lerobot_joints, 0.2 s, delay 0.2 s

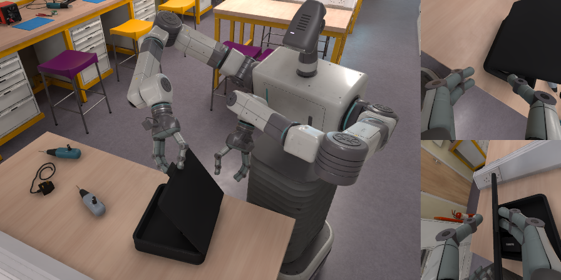R joints -29 128 42 108 -33 30 -87, 618 -92 1082, 39 69 -61, 41 -73 -55, 27, tips 0 -23 146, 12 21 148, -12 21 147. L joints 118 8 -93 117 -109 99 72, 424 -48 943, 58 9 -81, 69 -58 43, 58, tips 0 38 146, 12 -37 147, -12 -37 147. Torso joints 168. Camera 1038 435 1709, -57 -53 -63, -68 73 1
{"right_j1.pos": -29.4, "right_j2.pos": 127.9, "right_j3.pos": 42.2, "right_j4.pos": 107.5, "right_j5.pos": -33.3, "right_j6.pos": 29.6, "right_j7.pos": -87.4, "right_grip.pos": 22, "right_thumb_x.pos": 0.0, "right_thumb_y.pos": -23.0, "right_thumb_z.pos": 146.3, "right_index_x.pos": 11.5, "right_index_y.pos": 21.2, "right_index_z.pos": 147.6, "right_middle_x.pos": -11.5, "right_middle_y.pos": 21.3, "right_middle_z.pos": 147.2, "left_j1.pos": 118.3, "left_j2.pos": 8.3, "left_j3.pos": -92.8, "left_j4.pos": 116.7, "left_j5.pos": -109.3, "left_j6.pos": 98.6, "left_j7.pos": 72.4, "left_grip.pos": 46, "left_thumb_x.pos": 0.0, "left_thumb_y.pos": 38.4, "left_thumb_z.pos": 145.8, "left_index_x.pos": 11.5, "left_index_y.pos": -36.7, "left_index_z.pos": 146.9, "left_middle_x.pos": -11.5, "left_middle_y.pos": -36.7, "left_middle_z.pos": 146.9, "t1.pos": 167.6}

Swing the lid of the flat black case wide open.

{"right_j1.pos": -24.0, "right_j2.pos": 137.0, "right_j3.pos": 45.9, "right_j4.pos": 112.0, "right_j5.pos": -37.7, "right_j6.pos": 26.4, "right_j7.pos": -87.2, "right_grip.pos": 20, "right_thumb_x.pos": 0.0, "right_thumb_y.pos": -21.6, "right_thumb_z.pos": 145.4, "right_index_x.pos": 11.5, "right_index_y.pos": 20.9, "right_index_z.pos": 147.0, "right_middle_x.pos": -11.5, "right_middle_y.pos": 21.2, "right_middle_z.pos": 146.5, "left_j1.pos": 118.4, "left_j2.pos": 8.3, "left_j3.pos": -93.0, "left_j4.pos": 116.5, "left_j5.pos": -109.5, "left_j6.pos": 98.5, "left_j7.pos": 72.0, "left_grip.pos": 47, "left_thumb_x.pos": 0.0, "left_thumb_y.pos": 38.1, "left_thumb_z.pos": 145.8, "left_index_x.pos": 11.5, "left_index_y.pos": -37.1, "left_index_z.pos": 146.9, "left_middle_x.pos": -11.5, "left_middle_y.pos": -37.1, "left_middle_z.pos": 146.9, "t1.pos": 167.6}
